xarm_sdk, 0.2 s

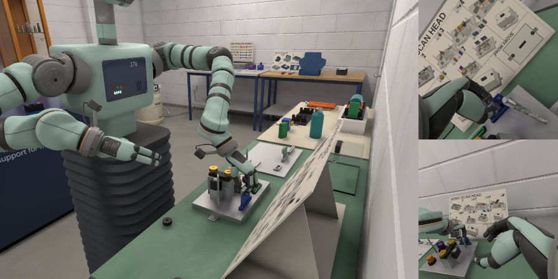R 387 -235 212, 14 81 -57, 98 -17 0, 35, tips 13 15 104, 20 63 105, 6 63 105. L 546 -46 68, 3 4 -100, -100 0 -3, 5, tips 13 -30 103, 17 -47 105, 3 -48 105. Base. Camera 803 -643 469, -49 80 -36, 85 52 -2
right.set_servo_cartesian([387.0, -235.0, 212.1, -179.8, -55.1, 79.8])
right.set_gripper_position(374)
right.move_thumb(12.6, 15.0, 104.5)
right.move_index(19.7, 63.0, 105.2)
right.move_middle(5.5, 63.1, 105.1)
left.set_servo_cartesian([545.8, -46.1, 67.9, -178.3, 2.2, -90.0])
left.set_gripper_position(55)
left.move_thumb(12.5, -29.8, 103.4)
left.move_index(17.1, -47.4, 104.7)
left.move_middle(3.2, -47.9, 104.6)
base.move(0.0, 0.0, 0.0)

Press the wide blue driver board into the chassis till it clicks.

right.set_servo_cartesian([388.6, -234.8, 211.6, -179.5, -55.1, 79.6])
right.set_gripper_position(375)
right.move_thumb(12.8, 14.8, 104.5)
right.move_index(19.7, 63.6, 105.3)
right.move_middle(5.5, 63.0, 105.1)
left.set_servo_cartesian([545.8, -44.5, 60.1, -178.8, 2.4, -90.0])
left.set_gripper_position(0)
left.move_thumb(19.1, -66.7, 80.7)
left.move_index(16.6, -22.1, 90.0)
left.move_middle(4.3, -34.1, 97.0)
